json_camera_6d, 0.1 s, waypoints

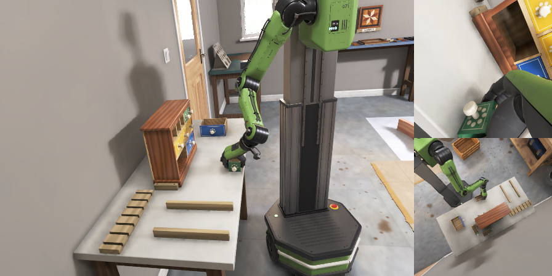R 121 122 1225, 17 63 76, -98 2 20, 46, tips 15 16 124, 20 77 125, 4 77 125, -13 77 122. Base. Camera 663, -11 -90 -42
{"arm": {"position": [0.121, 0.122, 1.225], "rotation": [-0.105, 0.777, -0.621, -0.980, 0.024, 0.196], "gripper": 0.046, "thumb": [0.015, 0.016, 0.124], "index": [0.020, 0.077, 0.125], "middle": [0.004, 0.077, 0.125], "ring": [-0.013, 0.077, 0.122]}, "base": [0.000, 0.000, 0.000]}

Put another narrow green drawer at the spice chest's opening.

{"arm": {"position": [0.121, 0.120, 1.224], "rotation": [-0.108, 0.779, -0.618, -0.982, 0.014, 0.190], "gripper": 0.031, "thumb": [0.016, 0.051, 0.114], "index": [0.020, 0.056, 0.120], "middle": [0.004, 0.065, 0.122], "ring": [-0.012, 0.072, 0.121]}, "base": [0.000, 0.000, 0.000]}
